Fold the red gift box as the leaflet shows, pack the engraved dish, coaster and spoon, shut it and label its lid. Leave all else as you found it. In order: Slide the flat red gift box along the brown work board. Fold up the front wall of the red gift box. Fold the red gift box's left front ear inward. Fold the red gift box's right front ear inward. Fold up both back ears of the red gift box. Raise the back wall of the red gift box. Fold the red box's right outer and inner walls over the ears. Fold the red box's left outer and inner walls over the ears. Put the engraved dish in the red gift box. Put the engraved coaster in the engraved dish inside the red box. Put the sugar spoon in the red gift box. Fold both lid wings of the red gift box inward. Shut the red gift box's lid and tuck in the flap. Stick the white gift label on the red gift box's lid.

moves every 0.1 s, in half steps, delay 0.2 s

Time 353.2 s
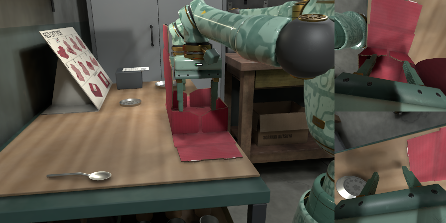C519 R513567524500600500507500400062e571506565 L517555422498600500400498496070e553512360

hold
R496524500
R496546500
R499536492
R499512484
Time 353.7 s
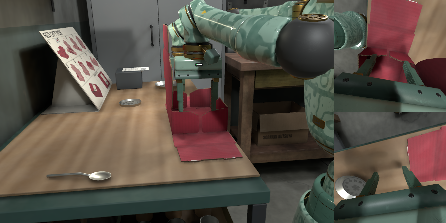C519 R512570524500600500507500400062e570508564 L517555422498600500400498496070e553512360

R500510476
R500508472
R500502476
R499496486496500500500
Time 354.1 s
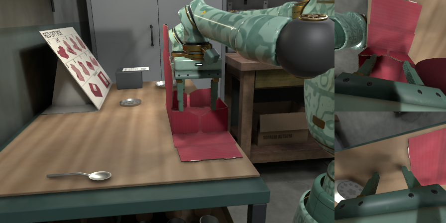C519 R512572522500600500507500400060e569508563 L517555422499600499400499496070e553512360

R499486492484502505500
R499476488467502510500
R499472480455502513500
R502470474449504517500
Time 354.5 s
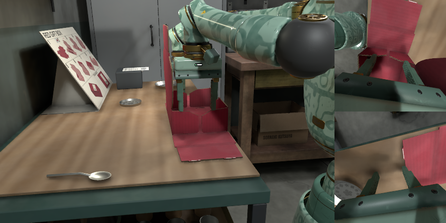C519 R512570520498600493507493400061e573508566 L517555422498600499400498496070e553512360

R502468466445506516500
R503468460441508516500
R503470454439510516500
R503472452441512514500
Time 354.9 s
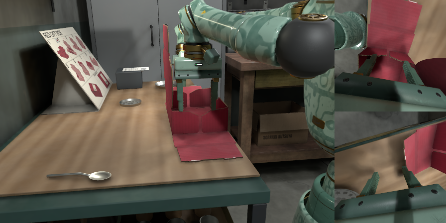C519 R513563515485589457506457410062e585510574 L517555422499600500400498496070e553512360

R501474450447512511500
R501476450455512509500
R501486448470508506500
R504494444482506503500
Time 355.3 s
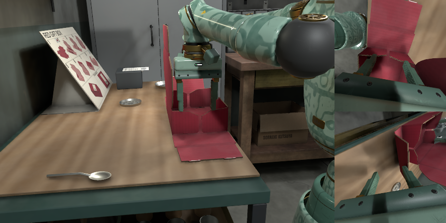C519 R513557505472563428505426433062e592512577 L517555422499600500400499496070e553512360

R502498440490502501500
R502500440
R502502440500496496500
R504502440502490494500
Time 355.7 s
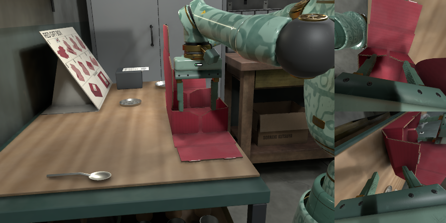C519 R514556494468553421504418443062e590515576 L517555422499600500400499496070e553512360

R502502440503488492500e453500477
R502502440503488492500e454500475
R502498442502490494500
R504494446504492494500
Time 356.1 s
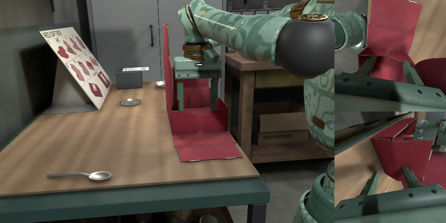C519 R515556481476554420504418443062e580516571 L517555422499600500400499496070e553512360

R503498458518492493500
R500506476536490494500
R497508488544492495500
R497510492546494495500
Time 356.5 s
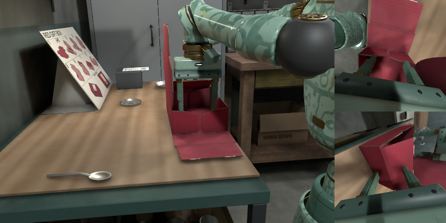C519 R516555472484563424504423436062e571513565 L517555422499600500400499496070e553512360

R496512496546494495500
R496512498544494495500
R496514500544496495500
R496516500545498493500
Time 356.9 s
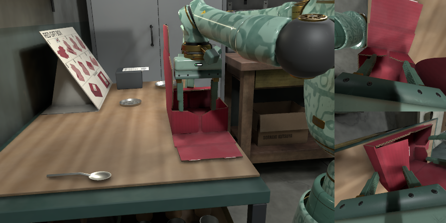C519 R516557470490584447506448415062e561505556 L517555422499600500400499496070e553512360

R496516502545498493500
R496516506545498493500
R495516510545498493500
R495516512542500497500
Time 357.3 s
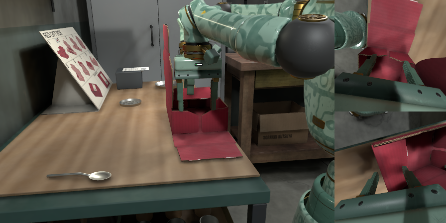C519 R516560470496597476507477403062e552497543 L517555422499600500400499496070e553512360

R491516511529500514500e486474463
R485516511516498533500
R481516509509496543500
R481514509509496545500
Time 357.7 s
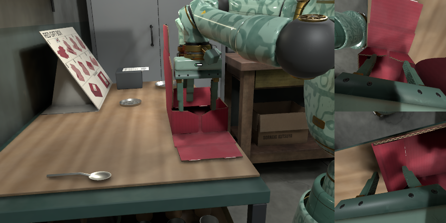C519 R515563472491600501508502400062e549492535 L517555422499600500400499496070e553512360

R484514507509496543500
R484512507509496543500
R484512507507496543500
R484510505507496541500
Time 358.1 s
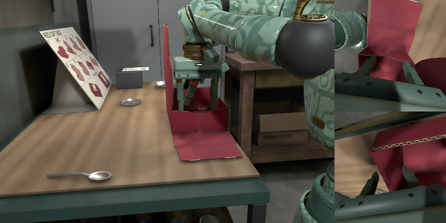C519 R512566474459591507508511401062e549493536 L517555422499600500400499496070e553512360

R490506503504496524500
R496502502501498508500
hold
hold
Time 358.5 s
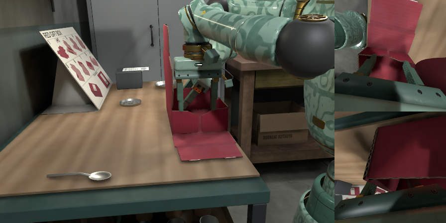C519 R509567475439579509507517402063e549495535 L517555422499600500400499496070e553512360

R498502500502500500460
R498502500502500500460
R498502500500500500460
R495504508502502498474
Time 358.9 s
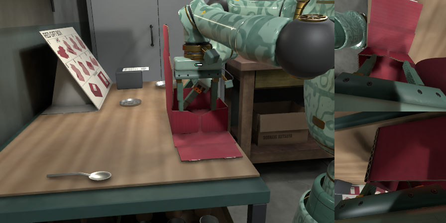C519 R509567474439579509508517402046e548495535 L517555423499600500400499496070e553512360

hold
hold
R498506496504502500500
R498506496496502500500
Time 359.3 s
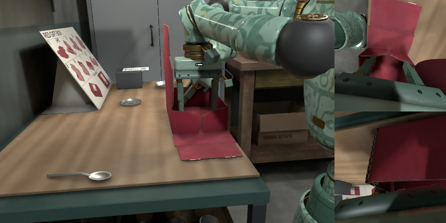C519 R509566475439579507508515401015e549495537 L518555422498600500400498496071e553512360

R498504496488502497500
R498504496484502497500
R498506496484502499500
R498512496492500499500
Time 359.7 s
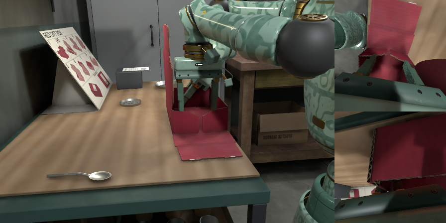C519 R509566475440580500507506400011e552497542 L518555422498600500400498496071e553512360

R498516498
R498522498502500498497
R498528498500500498506
R498534498
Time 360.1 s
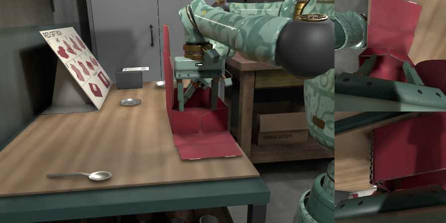C519 R509567475439579496507500400009e552499543 L518555422498600500400498496070e553513360

R498538498
R498536498
hold
hold
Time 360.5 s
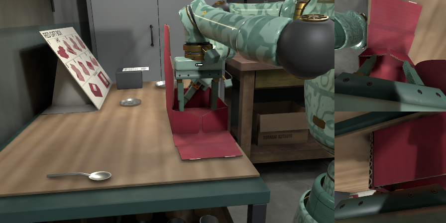C519 R509568475440580496506500400010e552500543 L518555422498600500400498496070e553513360

L500528498498500496492
R496532498
hold
R496526498 L503510492500496496500
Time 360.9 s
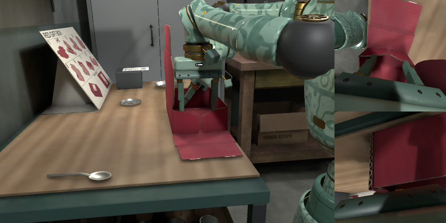C519 R510568475441580496507500400009e552500543 L518556423498600500400498496065e553513361

R496516498 L505484482500490496500
R496512498 L510468473500476496500
L514464469500456498500
L519478463500442500500
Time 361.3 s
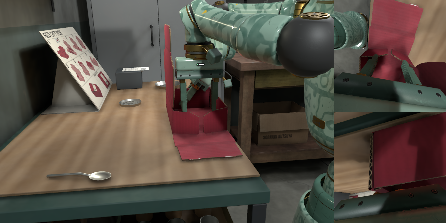C519 R509568475441581496507500400009e552500544 L519553420500600500400500491062e554509357

L519494455500440500500
L521502453500440500500
L521504453500440498500e525488454
L519506451500440498500e527492454
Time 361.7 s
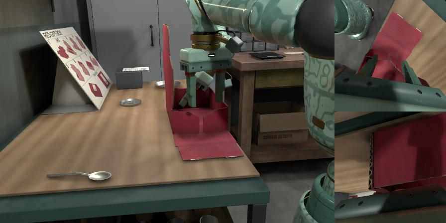C519 R509568474441581496507500400009e552500544 L523549411500600500413499451062e558502347

L518510447500440498500e529494454
L512520441500440500500
L504528434500442500500
L495538425500444500500
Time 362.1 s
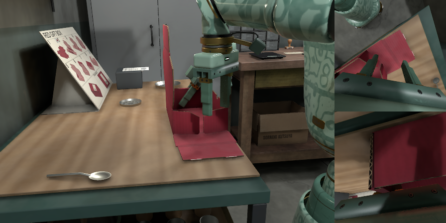C519 R509568474441581496507500400009e552499544 L527551401500600500443500418062e565501337

L487548417500444498500
L484556411500444498500
L482560409498444500500
L487546431498460500500
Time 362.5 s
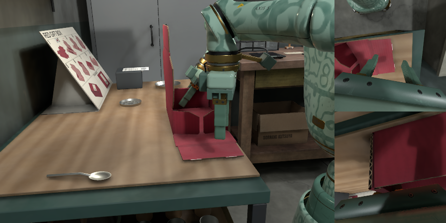C519 R509568474441581496507500400009e552499544 L526560384501600501483501401062e573505327

L492520469500482500500
L496504496
hold
L500500500
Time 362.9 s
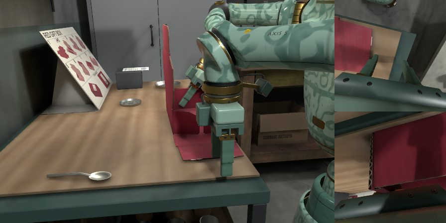C519 R509568474441581496507500400009e552499544 L524567372501600501507501400062e577507324

hold
L498500500
hold
L496500502
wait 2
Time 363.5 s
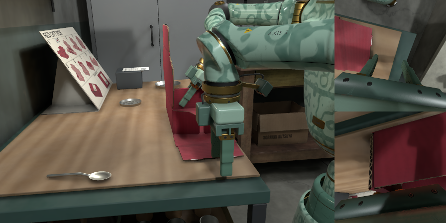C519 R509568474441581496507500400009e552499544 L524567372500600500507500400062e577507324

L500506500
L500524502500498500500
L500540504
L499530512
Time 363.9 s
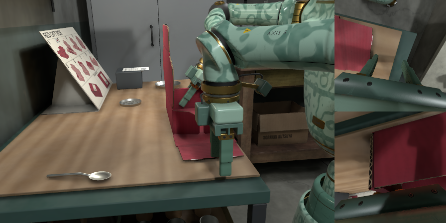C519 R509568474441581496507500400009e552499544 L523568372500600500507500400062e577508324

L499512518
L498512524
L498510528
L498504524
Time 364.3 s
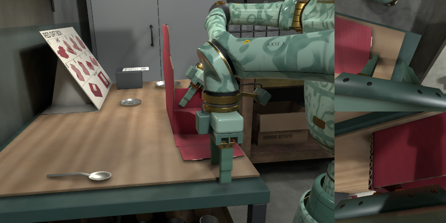C519 R509568474441581495508500400009e552500544 L523572374500600500508500400060e576510325

L499496516502500500500
L497486514516500507500
L499476516531500514500
L501472520543498519500
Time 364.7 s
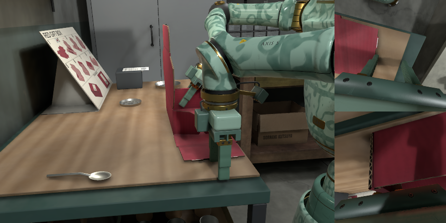C519 R509568474441581496507500400009e552499544 L523571376499600502508502400060e576510325

L500470526549496523500
L498468534553494524500
L498466538554492526500
L497468544557490524500
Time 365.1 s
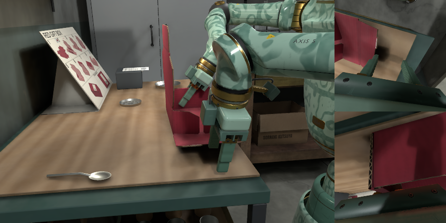C519 R509568475441581495508500400009e553500544 L523565380484594531508533406061e589513316

L497472548557488524500
L495474548551486519500
L495476548543488515500
L496484554531492512500
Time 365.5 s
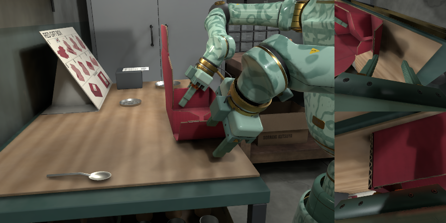C519 R509568475441581495508500400009e553500544 L522559389465570562506568427062e600517311

L496494558520494507500
L494498560
L494498560502502500500
L496498560500506498500
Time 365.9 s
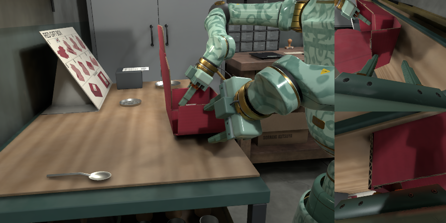C519 R509568474441581495508500400009e552500544 L521556400457554572505582443062e598521313

L496500558500508494500
L494500558501510492500
L494500560501512492500e450504533
L494498558501512492500
